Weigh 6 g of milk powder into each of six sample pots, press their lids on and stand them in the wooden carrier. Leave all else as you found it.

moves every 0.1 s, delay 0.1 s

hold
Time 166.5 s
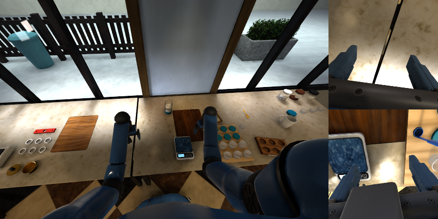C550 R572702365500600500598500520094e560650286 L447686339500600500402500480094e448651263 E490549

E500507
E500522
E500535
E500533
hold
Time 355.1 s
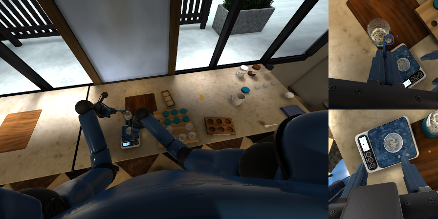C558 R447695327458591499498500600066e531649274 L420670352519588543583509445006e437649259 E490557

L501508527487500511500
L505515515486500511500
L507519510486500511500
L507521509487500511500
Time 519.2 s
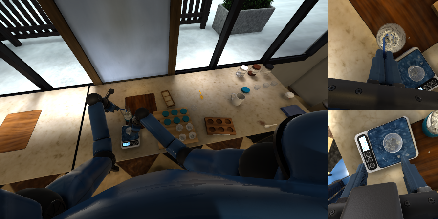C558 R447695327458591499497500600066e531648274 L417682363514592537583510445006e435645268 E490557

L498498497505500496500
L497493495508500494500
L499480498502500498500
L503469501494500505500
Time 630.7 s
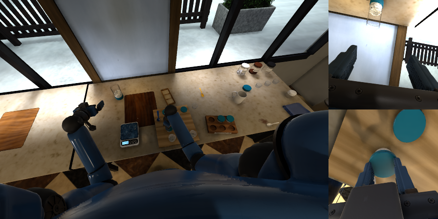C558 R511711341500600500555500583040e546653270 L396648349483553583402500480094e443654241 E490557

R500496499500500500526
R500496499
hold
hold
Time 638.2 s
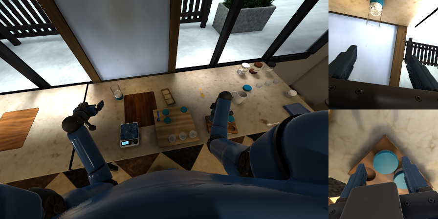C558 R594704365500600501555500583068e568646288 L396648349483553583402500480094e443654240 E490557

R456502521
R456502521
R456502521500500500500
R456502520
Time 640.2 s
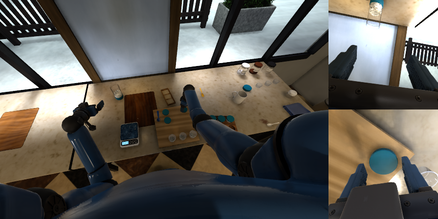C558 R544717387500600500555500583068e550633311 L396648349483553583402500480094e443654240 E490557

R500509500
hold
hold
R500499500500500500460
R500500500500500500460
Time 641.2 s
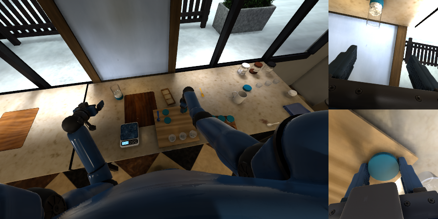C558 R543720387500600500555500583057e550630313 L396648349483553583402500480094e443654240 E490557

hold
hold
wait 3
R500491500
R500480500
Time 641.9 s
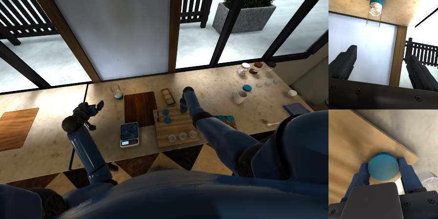C558 R543720387500600500555500583057e550631313 L396648349483553583402500480094e443654240 E490557

R501468495
R502461487
R503472469
R504489453
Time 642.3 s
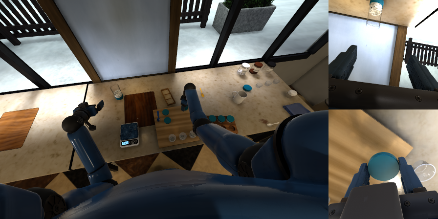C558 R544707384500600500555500583057e550637305 L396648349483553583402500480094e443654239 E490557

R505498446
R505500445
R505501445
R505501445
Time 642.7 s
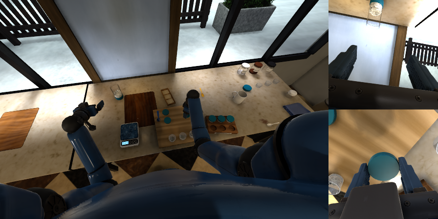C558 R546704366500600501555500583057e552649283 L396648349483553583402500480094e443654240 E490557

R505501446
R505501450
R504500461
R502500475
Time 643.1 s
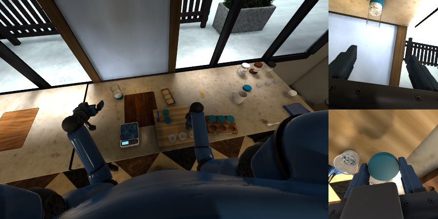C558 R549704342500600500555500583057e554654260 L396648349483553583402500480094e443654240 E490557

R501501489
hold
hold
R500500500
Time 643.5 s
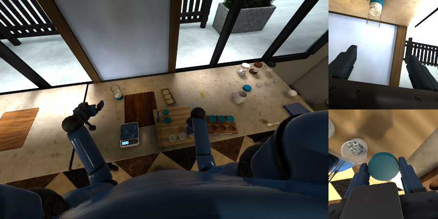C558 R550705333500600500555500583057e554654254 L396648349483553583402500480094e443654240 E490557

R501500499
R505501496
R510504493
R513509491
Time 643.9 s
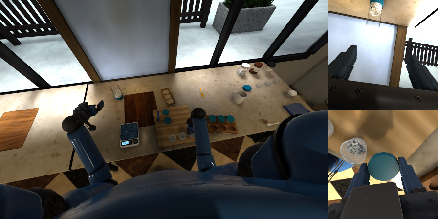C558 R551705332500600500555500583057e554654253 L396648349483553583402500480094e443654240 E490557

R513513491
R509512495
R503509498
R500507500
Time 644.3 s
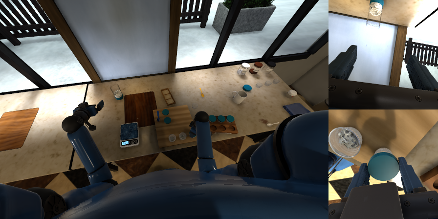C558 R555709329499600500555500583057e554654249 L396648349483553583402500480094e443654240 E490557

R500506500500500500510
R500503500500500500508
hold
hold
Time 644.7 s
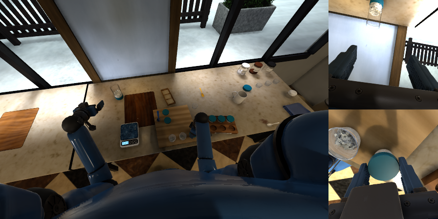C558 R556712329500600500555500583064e554654249 L396648349483553583402500480094e443654240 E490557

R500499500
R500496500
R500493500
R499491499
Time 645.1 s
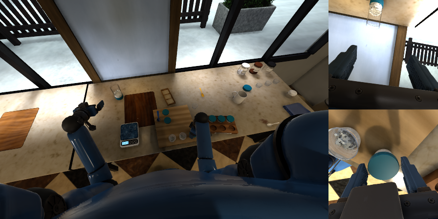C558 R556712329500600500555500583065e554654249 L396648349483553583402500480094e443654240 E490557

R499492499
R500495500
hold
hold
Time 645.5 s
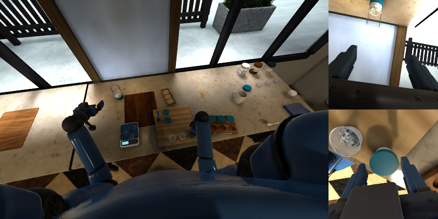C558 R555708329500600500555500583065e554654249 L396648349483553583402500480094e443654240 E490557

R500500500500500500475
hold
hold
hold
hold
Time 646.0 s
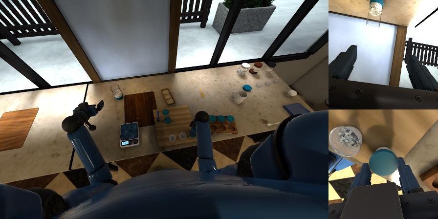C558 R555708329500600500555500583044e554654249 L396648349483553583402500480094e443654240 E490557

hold
hold
R500503500
R500507500
R500509500
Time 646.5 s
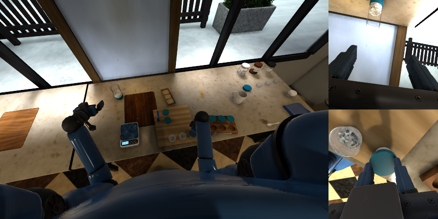C558 R555709329500600500555500583040e554654249 L396648349483553583402500480094e443654240 E490557

R500508500
R500511499
R500513499
R500513499
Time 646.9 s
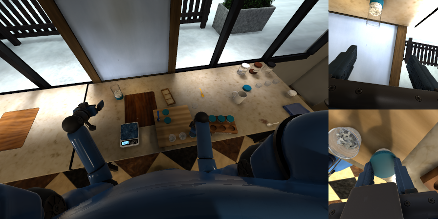C558 R556711330500600501555499583040e555654250 L396648349483553583402500480094e443654241 E490557

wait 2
R500508499
R500504499
R500499499
R500496499500500500526
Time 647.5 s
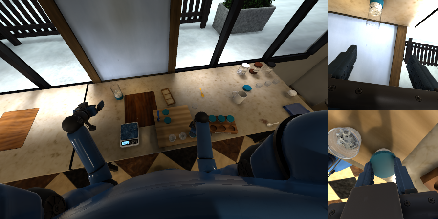C558 R556711330500600500555500583040e555654250 L396648349483553583402500480094e443654240 E490557

R500496500
R500497500
hold
hold
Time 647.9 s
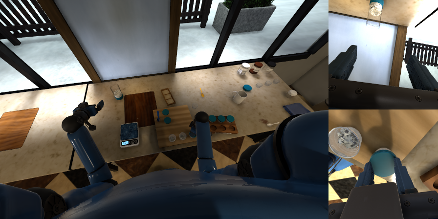C558 R555709329500600500555500583041e554654249 L396648349483553583402500480094e443654240 E490557

hold
hold
R500503500
R500506499
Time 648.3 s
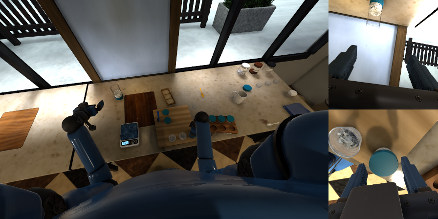C558 R555709329500600500555500583066e554654249 L396648349483553583402500480094e443654240 E490557

R500507499
R500506500
R500504500
hold
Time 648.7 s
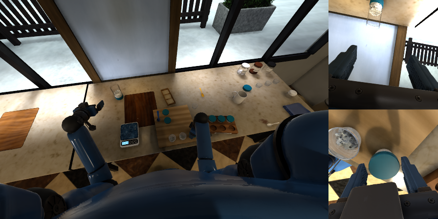C558 R556712329500600500555500583066e554654249 L396648349483553583402500480094e443654240 E490557

R500500500
R500500500500500500460
R500500500500500500460
R500499500500500500460
hold
R500500500
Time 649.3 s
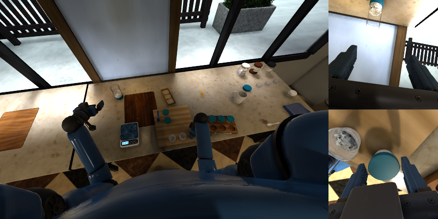C558 R555712329500600500555500583060e554654249 L396648349483553583402500480094e443654240 E490557

R500500500500500500490
R500500500500500500490
R500500500500500500490
hold
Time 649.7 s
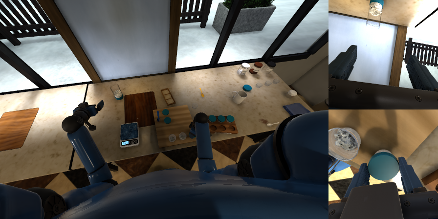C558 R555712329500600500555500583057e554654249 L396648349483553583402500480094e443654240 E490557

hold
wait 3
R500493500
R501484500
R504472501
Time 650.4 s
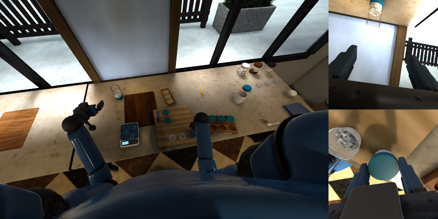C558 R555711329500600500555500583057e554654249 L396648349483553583402500480094e443654240 E490557

R511464503
R527475507
R543492511
R550500513
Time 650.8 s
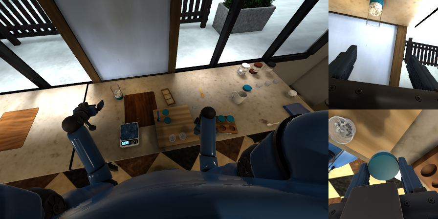C558 R564699332500600500555500583057e555654252 L396648349483553583402500480094e443654240 E490557

R551501513
R552501513
R551501513
R551501513
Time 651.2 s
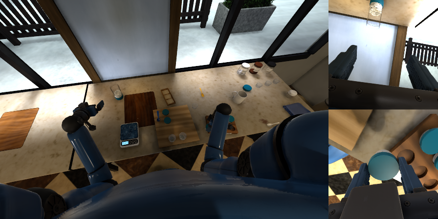C558 R586699338499600500555500583057e558654262 L396648349483553583402500480094e443654240 E490557

R551500513
R551500513
R551501513
R550501513
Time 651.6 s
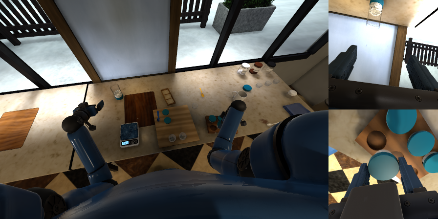C558 R609700344500600500555500583057e567651274 L396648349483553583402500480094e443654240 E490557

R546500512
R535500509
R522500505
R510500502
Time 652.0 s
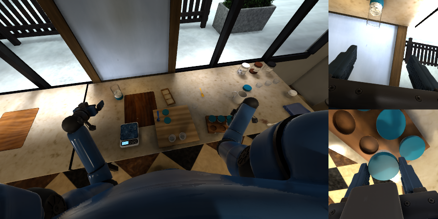C558 R625700348500600500555500583057e578645284 L396648349483553583402500480094e443654240 E490557

hold
hold
hold
hold
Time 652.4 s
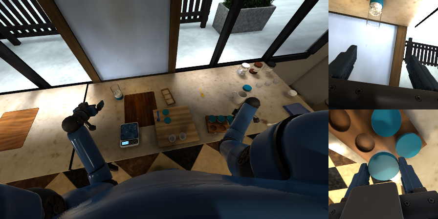C558 R628700349500600500555500583057e580644285 L396648349483553583402500480094e443654240 E490557

hold
R505500496
R511502493
R514508491
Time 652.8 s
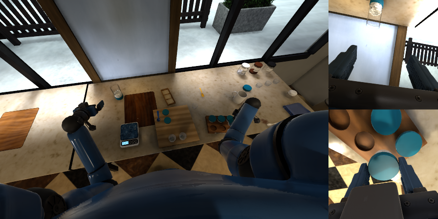C558 R630700348500600500555500583057e580644285 L396648349483553583402500480094e443654240 E490557

R514515490
R509519494
R503519498
R500516500
